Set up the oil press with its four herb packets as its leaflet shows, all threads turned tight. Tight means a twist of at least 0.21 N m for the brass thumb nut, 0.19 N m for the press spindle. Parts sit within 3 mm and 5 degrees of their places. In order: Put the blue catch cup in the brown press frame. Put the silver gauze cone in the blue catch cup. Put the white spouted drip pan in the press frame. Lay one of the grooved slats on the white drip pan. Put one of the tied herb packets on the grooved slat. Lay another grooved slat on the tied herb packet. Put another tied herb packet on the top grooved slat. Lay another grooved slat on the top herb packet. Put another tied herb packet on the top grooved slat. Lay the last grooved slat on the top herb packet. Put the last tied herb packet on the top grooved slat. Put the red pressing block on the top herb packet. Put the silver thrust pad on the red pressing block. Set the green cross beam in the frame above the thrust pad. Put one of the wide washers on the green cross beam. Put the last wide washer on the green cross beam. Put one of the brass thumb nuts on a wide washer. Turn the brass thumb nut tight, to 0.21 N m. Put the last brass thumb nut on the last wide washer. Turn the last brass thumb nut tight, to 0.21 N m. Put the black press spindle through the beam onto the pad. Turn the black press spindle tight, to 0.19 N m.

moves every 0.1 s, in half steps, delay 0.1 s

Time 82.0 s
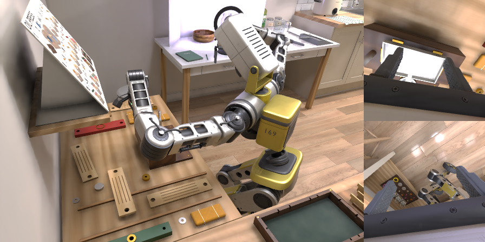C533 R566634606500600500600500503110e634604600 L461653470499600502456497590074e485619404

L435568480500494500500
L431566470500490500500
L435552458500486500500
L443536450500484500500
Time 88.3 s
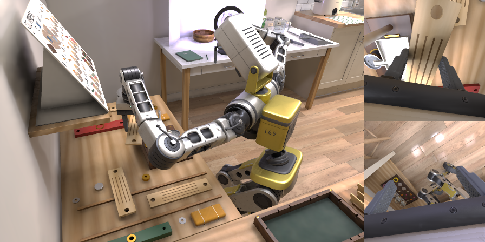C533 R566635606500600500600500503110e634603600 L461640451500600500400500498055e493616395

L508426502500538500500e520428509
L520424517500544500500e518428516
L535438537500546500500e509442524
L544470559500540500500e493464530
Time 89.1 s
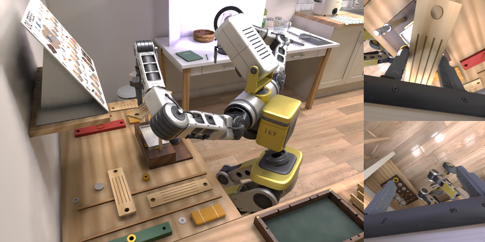C533 R566635606500600500600500503110e634604600 L473625467500600499411500546055e493598404

L521520535502504498500
L527528547500506500500
L538538563500510500500
L544542573500512500500e489472546
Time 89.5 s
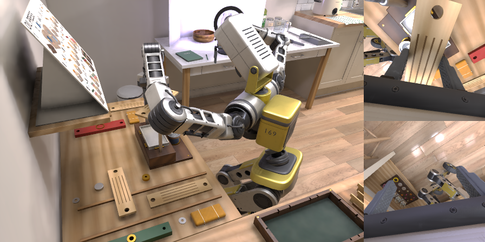C533 R566634606500600500600500503110e634604600 L478630475500600500413500550055e492596407

L544544575502512500500e489472550
L536538561502510500500e491480544
L525530541502508500500
L513516522
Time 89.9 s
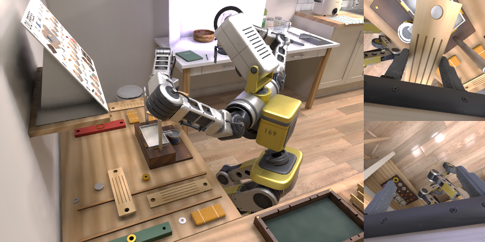C533 R566635606500600500600500503110e634604600 L487639491500600500418500557055e489590420

L504506508
hold
hold
hold
R500496500 L500494500
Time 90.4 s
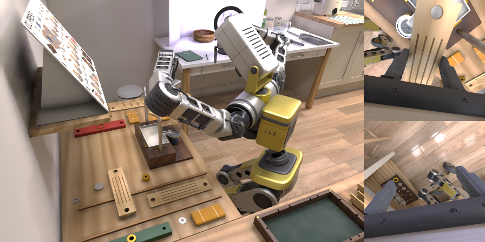C533 R566634606500600500600500503110e634603600 L488641493500600500419500558055e489590420

R500488500e500488500 L500486500e500486500
R500476500e500474500 L500476500e500472500
R500466500e500464500 L500466500e500462500
R500458500e500460500 L500456500e500460500
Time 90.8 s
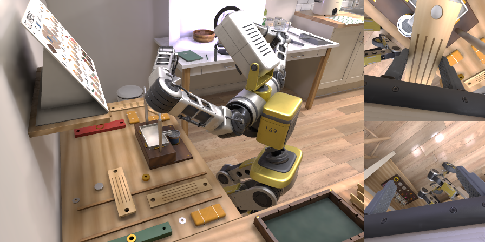C533 R566630606500600500600500503110e634599600 L488636493500600500419500558055e489585420

R500448500e498454498 L500448500e502456502
R500448500e498456498 L500450500e502456502
R500458500e500460500 L500458498e500460500
R500464500e500462500 L500462500500500498500e498460500
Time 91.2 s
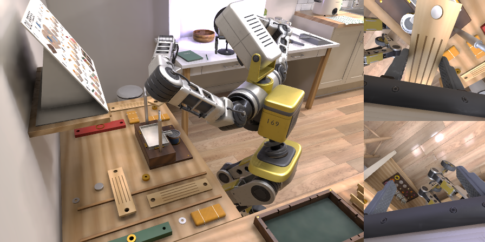C533 R566620606500600500600500503110e634591599 L488626493500600500419499558055e490578420

R500462500e500460500 L500460500e498460500
R500458500e500458500 L500458500e500458500
R500456500e500458500 L500456500e500458500
R500456500e500458500 L500456500e500458500
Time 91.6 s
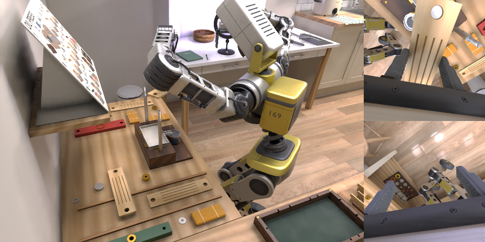C533 R566610606500600500600500503110e634580599 L488616492500600500419500558055e489567420

R500460500e500458500 L500460500e500458500
R500462500e500458500 L500460500e500458500
R500458500e500458500 L500456500e500458500
R500458500e500458500 L500456500e500458500
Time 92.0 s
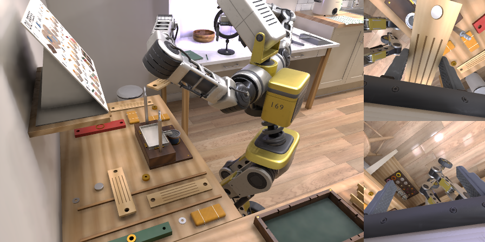C533 R566602606500600500600500503110e634573599 L488609492500600500419500558055e489560420

R500458500e500458500 L500458500e500458500
R500460500e500458500 L500460500e500458500
R500458500e500458500 L500458500e500458500
R500458500e500458500 L500458500e500458500
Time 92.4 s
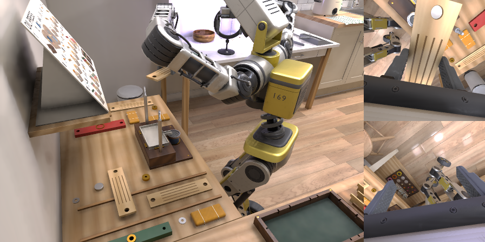C533 R566593606500600500600500503110e634564599 L488599492500600500419500558055e489551420

R500464500e502460500 L500464500e500460500
R500474500e504466502 L500474500e498464500
R500486500e502480502 L500486500e498478500
hold
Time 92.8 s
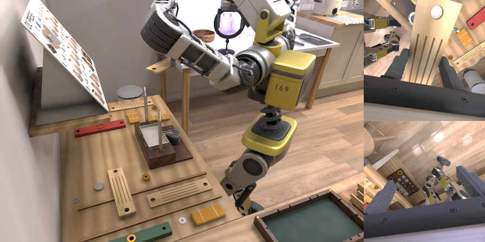C533 R566586606500600500600500503110e634555600 L488592492500600500419500558055e489541420

hold
hold
hold
hold
B500500498
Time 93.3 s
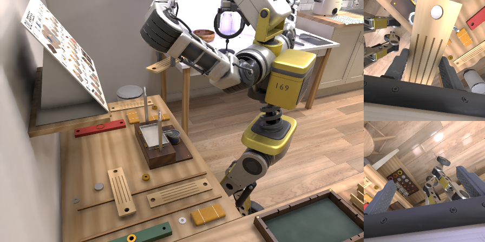C533 R566586606500600500600500503110e634555600 L488592492500600500419500558055e489541420

B500500489
B500500475
R502500502 L502498502 B500500461
R504500502 B500500450
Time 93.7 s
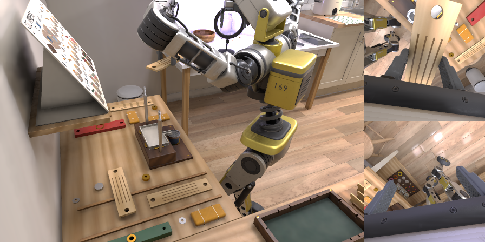C533 R575586607500600500600500497110e642555596 L489592499500600500423500564055e485541427

B500500440
B500500432
B500500427
B500500426
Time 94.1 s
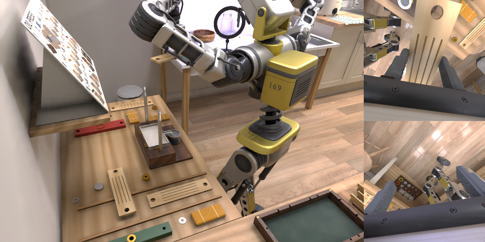C533 R600586607500600500597500477110e663555584 L494592519500600500437500578055e476541449

B500500427
B500500430
B500500436
B500500444
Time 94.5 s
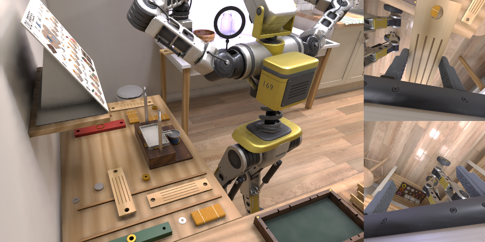C533 R626586602500600500590500457110e683555565 L504592538500600500455500589055e472541473

B500500455
B500500468
B500500482
R498498500 B502500494
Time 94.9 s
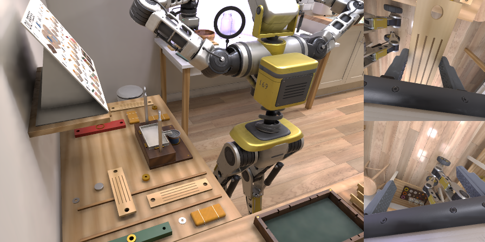C533 R638586598500600500585500448110e691555555 L511592546500600500464500593055e472541485

L498500498 B510500500
R498500502 L498500500 B524500500
B538500500
B549500500
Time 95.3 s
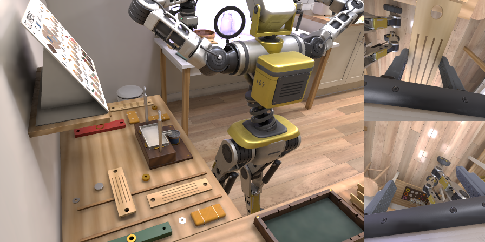C533 R636586603500600500585500448110e689555559 L508592551500600501464500593055e470541489

B557500499
R498500500 B561500499
B562500500
B558500500
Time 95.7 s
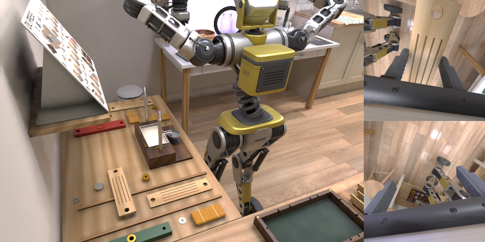C533 R627586627500600500585500448110e681555581 L499592575500600500464500593055e461541511

B551500499
B542500499
B530500500
B516500500
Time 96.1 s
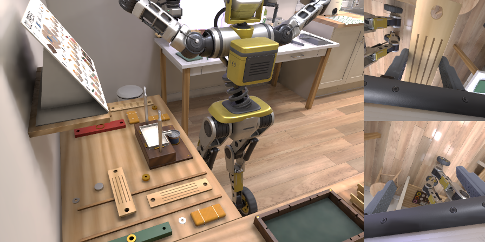C533 R619586648500600500585499448110e672555605 L491592597501600500464501593055e452541536

B504500502
B499500506
B498500513
B500500520
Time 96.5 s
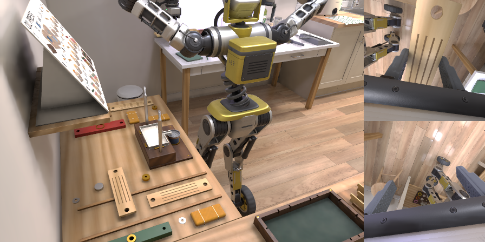C533 R617586649500600500586500449110e671555607 L490592596500600500463500593055e452541536

L498500500 B500500527
B501500533
B501500540
R498500500 B500500546
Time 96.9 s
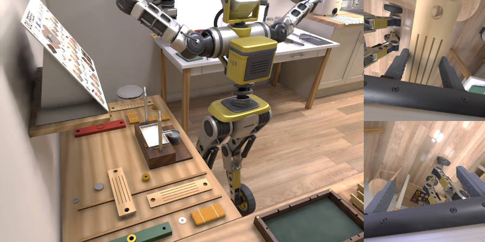C533 R605586653500600500591500458110e662555618 L484592588500600500454500589055e452541523

B500500552
L500500498 B500500557
B500500562
B500500566
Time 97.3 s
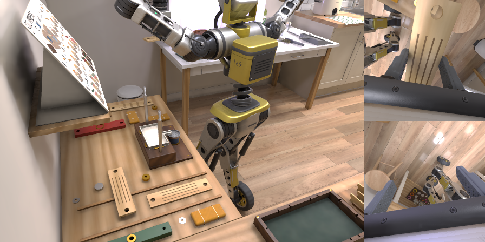C533 R584586658500600500596500474110e647555632 L476592572500600500439500580055e456542503

R498500500 B500500570
B500500574
B500500578
B500500580
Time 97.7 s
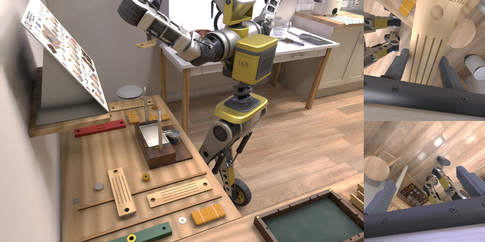C533 R559586658500600500600500493110e629555643 L470592554500600500425500567055e462542485

B500500582
L500498498 B500500584
B500500585
B500500585
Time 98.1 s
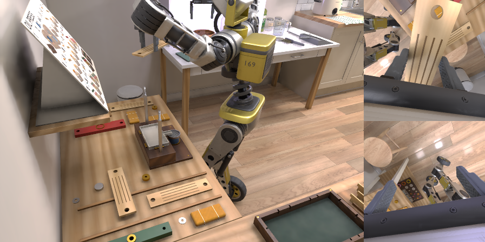C533 R525586651501600500598499521110e593555657 L468592525500600500410500543055e482542454

L500500500 B500500584
B500500584
B500500583
B500500581
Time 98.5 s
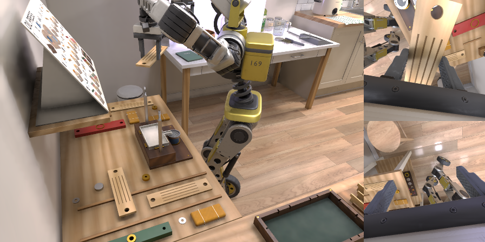C533 R497586636500600500589499545110e561555659 L474592500500600501402500519055e505542435

B500500578
B500500575
B500500572
B500500568
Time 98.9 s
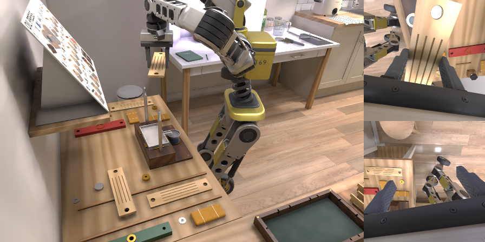C533 R475586617500600500577499564110e532555654 L484592479500600501400500496055e529542423

B500500563
L500500502 B500500558
R500500502 B500500553
B500500548
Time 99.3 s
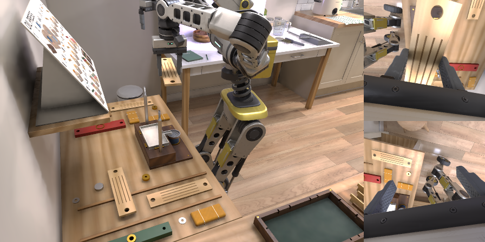C533 R462586599500600501564499577110e511555645 L495592465500600501402500478055e549542418

B500500542
B500500535
R502500502 B500500529
B500500522
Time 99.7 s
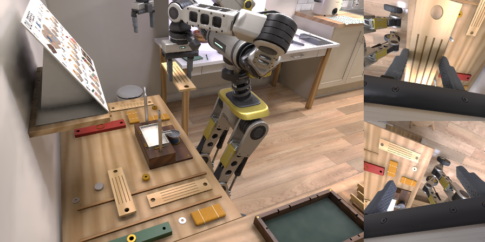C533 R455586587500600501555500583110e500555638 L503592457500600501405500468055e562542416

B500500515
R500500502 L498500502 B500500508
hold
hold
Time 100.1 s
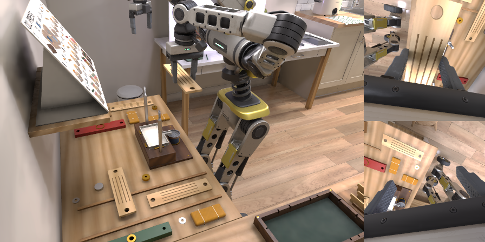C533 R454586584500600500553500585110e497555636 L505592456500600500406500465055e565542416

hold
hold
L484508506
L466518513
L448528519500498500500
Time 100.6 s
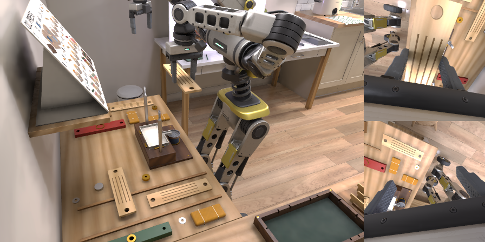C533 R454586584500600500553500585110e497555636 L503594457500600501406500465055e562541417

L439532524
L446528519
L458522513
L464522513
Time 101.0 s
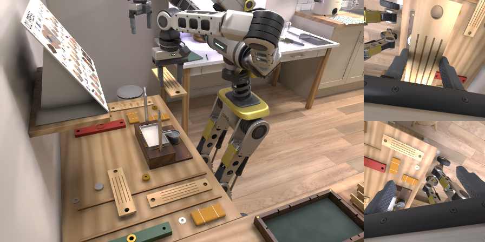C533 R454586584500600500553500585110e497555636 L491600461500600500407500464055e550541421

L462524513
L460528515e463502521
L462530515500498500500
L468530513
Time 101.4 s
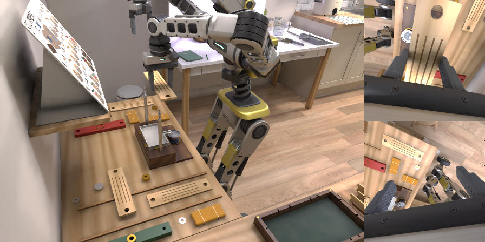C533 R454586584500600500553500585110e497555636 L483606464500600500407501464055e542542426

L474528509
L480530507
L486530506
L492518504
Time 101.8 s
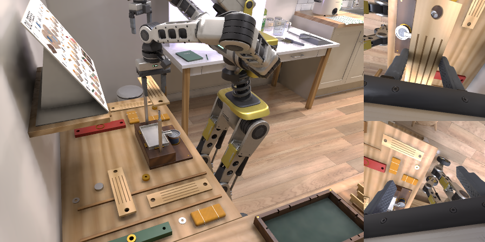C533 R454586584500600500553500585110e497555636 L478612466500600501407501463055e537544427

hold
L500500500
hold
L500502500
L500512502
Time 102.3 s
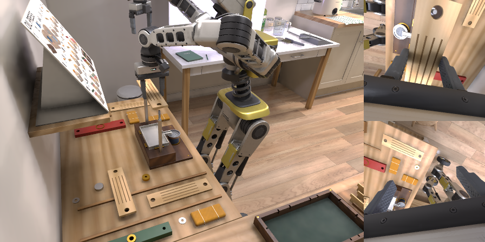C533 R454586584500600500553500585110e497555636 L477614466500600501407500463055e536545427

L500522506
L500526504
L500528502
L500536500
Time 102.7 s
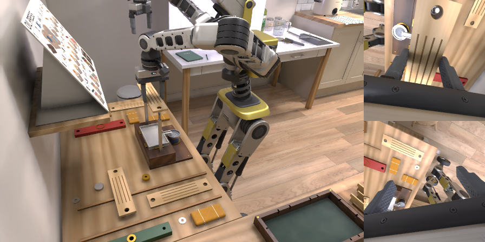C533 R454586584500600500553500585110e497555636 L477619467500600500407500463055e535547427

L500544500
L500542500e490510500
L500534500
L500534500500500502500
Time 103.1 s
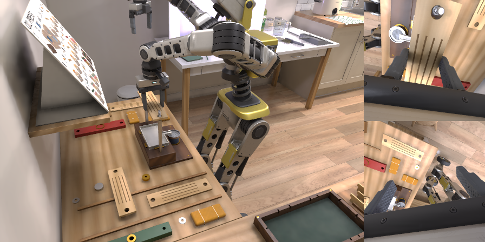C533 R454586584500600500553500585110e497555636 L477628467500600501407500463055e533549427

L500540500
L500566500
L500578498
L502584498
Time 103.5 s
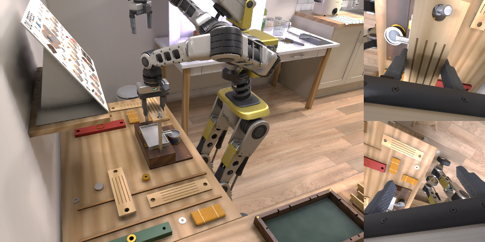C533 R454586584500600500553500585110e497555637 L476636467499600501407499463056e530553427

L504586498e478552495
L504586498e478556495
L502584498
L502578498e480550501
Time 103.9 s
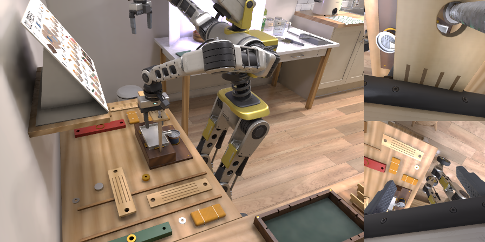C533 R455585584500600500553500585110e497555636 L476647467497600500407497463051e527561426

L506600500e480568497
L492506496500500498500
hold
hold
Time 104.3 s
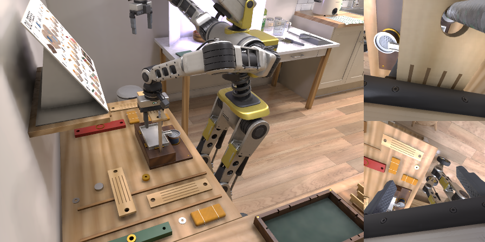C533 R454586584500600500553500585110e497555637 L475647466497600499407497463048e527561426

R500496500
hold
L498504500
L500504500
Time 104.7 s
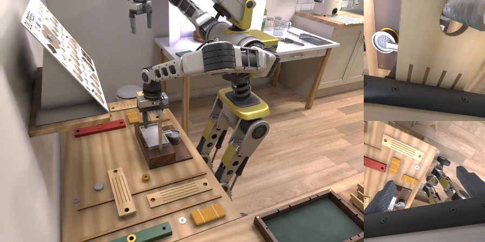C533 R454586584500600500553500585110e497555636 L475647466497600499407497463048e527561426

L500502500
L500500500
L500500500500500500497
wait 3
L500500500500500500526
hold
hold
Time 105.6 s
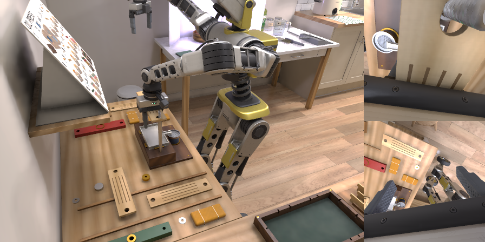C533 R454586584500600500553500585110e497555636 L475647466497600499407497463061e527561426

hold
hold
L502488500
L504472500502500498500
